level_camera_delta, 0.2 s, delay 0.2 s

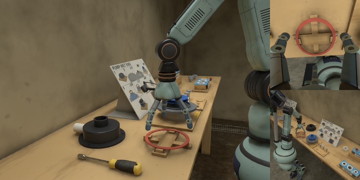R 105 282 687, 0 100 0, 86 0 51, 142, tips 0 -82 146, 71 41 147, -71 41 147. Base. Camera 372, -1 23 97, 100 4 0

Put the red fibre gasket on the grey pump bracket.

R501505500500499500500t500498499i502501499m497502499 B500500500
